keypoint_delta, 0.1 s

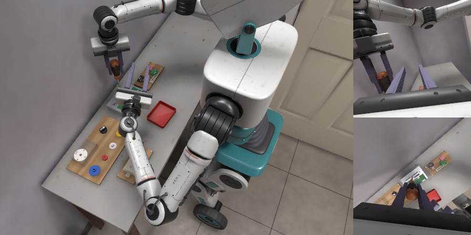R -248 893 782, -5 100 2, 96 4 27, 33. L -146 868 768, 11 -5 99, 98 20 -10, 46. Base. Camera 1887, -1 85 53, 100 1 0

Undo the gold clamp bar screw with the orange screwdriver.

R501501499531500520469498482 L500500500500500500500500500
